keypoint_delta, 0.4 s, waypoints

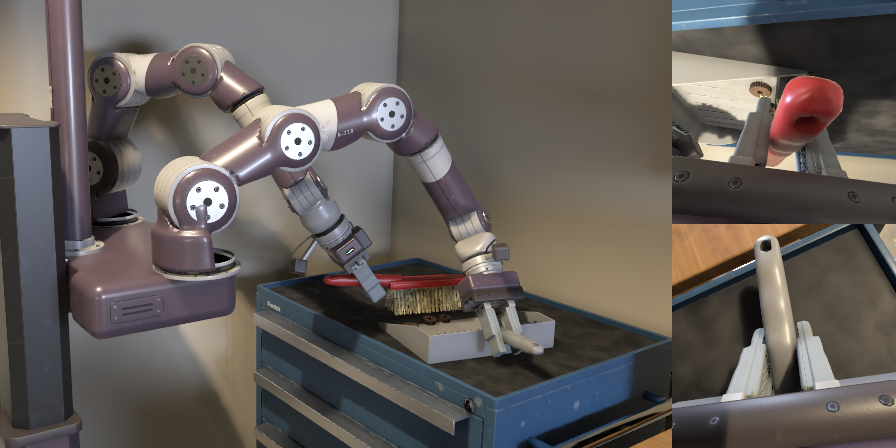R 287 444 1177, 22 78 -59, -93 -1 -36, 26. L 75 401 1333, 55 82 17, -30 1 95, 26. Camera 1435, 0 21 98, 100 -2 0

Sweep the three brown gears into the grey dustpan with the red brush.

R500500500475499490524499509 L496493513508499478493499529
